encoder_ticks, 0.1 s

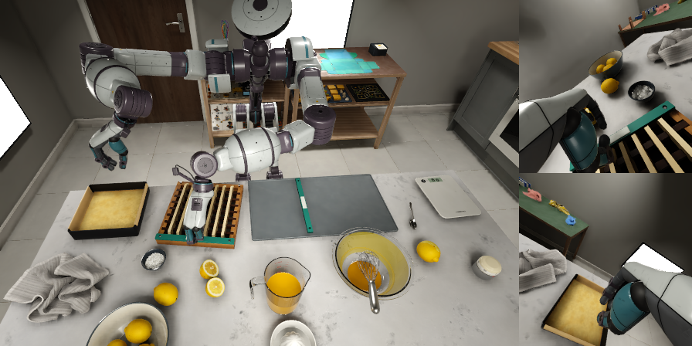R joints 158 67 -120 104 75 -115 123, 650 -538 259, 1 0 -100, -11 -99 0, 15, tips 22 40 153, 30 75 154, 6 76 155. L joints 116 -1 -90 72 -126 73 -111, 824 -285 68, 0 0 -100, -98 18 0, 5, tips 24 -40 133, 28 -75 135, 9 -56 82. Torso joints 424. Base. Camera 1414 -140 913, -71 8 -70, 10 99 0
3843,2805,681,3233,2904,738,3445,15,22,40,153,30,75,154,6,76,155,3364,2039,1019,2871,610,2880,780,5,24,-40,133,28,-75,135,9,-56,82,424,0,0,2048

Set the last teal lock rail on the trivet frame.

3843,2804,681,3233,2904,738,3445,15,22,40,153,30,75,154,6,75,155,3376,2048,1024,2888,615,2904,801,16,24,-32,133,26,-84,136,9,-54,92,424,0,0,2048
